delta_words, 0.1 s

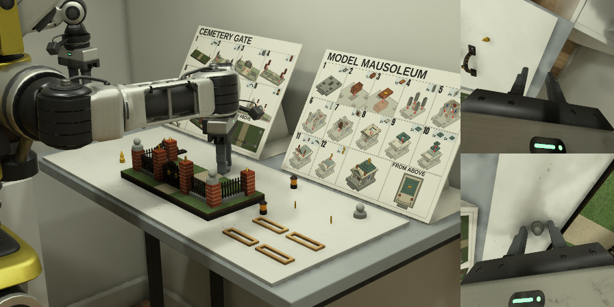R -33 592 1601, 0 100 0, -21 0 -98, 42. L -390 466 1804, 0 100 0, -73 0 68, 36. Base. Camera 618, -1 33 94, 100 3 0

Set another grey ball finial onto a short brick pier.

R down 2 tipaway 0 B500500500
